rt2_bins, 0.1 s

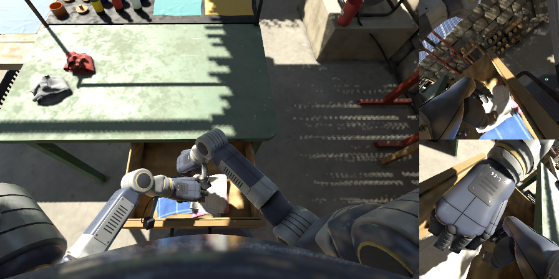R 316 56 738, 1 -24 -97, -1 97 -24, 26, tips 15 26 124, 21 68 125, 4 68 125, -12 68 122, -28 70 109. L 220 55 738, 0 -13 -99, -1 99 -13, 26, tips 15 -26 124, 21 -67 125, 4 -67 125, -13 -68 122, -28 -70 109. Base. Head 0 64. Camera 93 1 1480, 44 0 -90, 0 -100 0

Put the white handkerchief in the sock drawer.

0 128 128 129 129 128 128 185 128 128 128 128 128 128 128 128 128 128 128 128 128 128 128 128 128 129 128 128 128 186 128 128 128 128 128 128 128 128 128 128 128 128 128 128 128 128 128 128 128 128
